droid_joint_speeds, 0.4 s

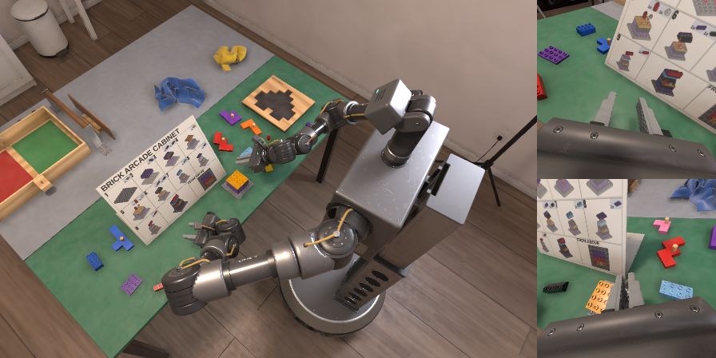R joints 42 17 -79 110 13 -73 -128, 546 20 102, 76 30 -57, 37 -93 0, 8. L joints 84 51 -137 123 11 -78 -62, 530 354 83, 79 23 -57, 28 -96 0, 37. Torso joints 715. Base. Camera 67 609 1297, 25 -43 -87, -84 -55 3

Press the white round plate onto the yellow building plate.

[0.16, -0.09, -0.43, -0.08, 0.40, -0.01, -0.01, 1.00, 0.00, 0.00, 0.01, 0.00, -0.01, 0.00, 0.00, 0.66, -0.001, 0.000, 0.000, 0.000]
